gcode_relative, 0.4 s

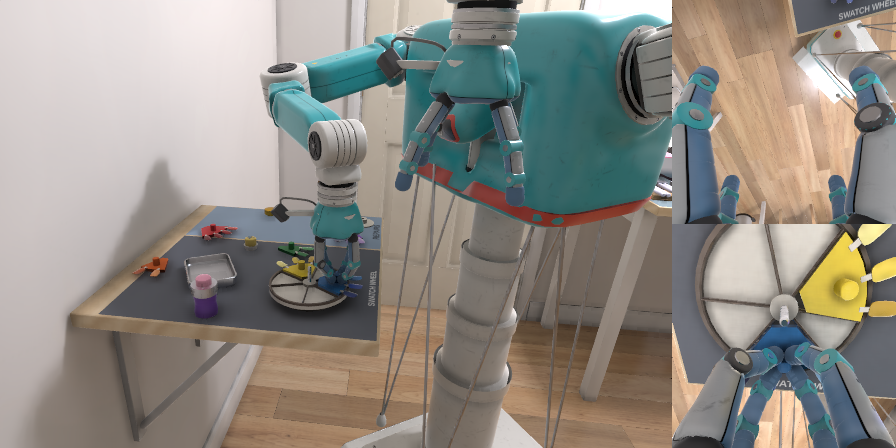R 364 22 42, -3 1 -100, -94 -35 2, 8, tips 0 -10 123, 10 0 123, 0 12 124, -12 0 123. L 323 238 264, -1 -1 -100, 0 -100 1, 126, tips 0 73 123, 73 0 123, 0 -73 123, -73 0 123. Base. Camera 632 583 383, -39 -84 -38, -91 41 3

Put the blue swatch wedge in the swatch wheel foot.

T1 G91 G1 X0.5 Y-1.3 Z10.9 A0.0 B0.0 C0.0 S21.7
T1 M100 (thumb) 0.0 -8.6 0.3
T1 M100 (index) 7.3 0.0 0.3
T1 M100 (middle) 0.0 7.3 0.3
T1 M100 (ring) -7.4 0.0 0.3
